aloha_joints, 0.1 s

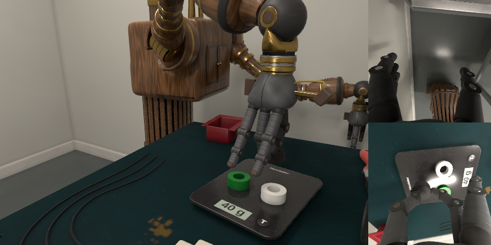R joints -45 137 63 -34 67 -99, 575 -618 864, -1 -4 -100, -18 -98 4, 5, tips 0 -15 145, 23 87 141, 0 8 147, -23 88 141. L joints 48 0 50 0 -98 90, 699 237 605, 0 0 -100, 0 -100 0, 126, tips 0 76 145, 23 -74 147, 0 -74 147, -23 -74 147. Torso joints 531. Camera 710 -1102 1077, -53 79 -30, 84 55 -3
[0.831, 0.000, 0.871, 0.000, -1.702, 1.571, 1.00, 0.000, 0.076, 0.145, 0.023, -0.074, 0.147, 0.000, -0.074, 0.147, -0.023, -0.074, 0.147, -0.785, 2.388, 1.095, -0.599, 1.161, -1.725, 0.04, 0.000, -0.015, 0.145, 0.023, 0.087, 0.141, 0.000, 0.008, 0.147, -0.023, 0.088, 0.141, 0.531]

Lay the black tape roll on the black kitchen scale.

[0.832, 0.000, 0.870, 0.000, -1.702, 1.571, 1.00, 0.000, 0.076, 0.145, 0.023, -0.074, 0.147, 0.000, -0.074, 0.147, -0.023, -0.074, 0.147, -0.797, 2.383, 1.112, -0.603, 1.134, -1.717, 0.00, 0.000, -0.010, 0.143, 0.023, 0.091, 0.138, 0.000, -0.001, 0.143, -0.023, 0.091, 0.138, 0.531]
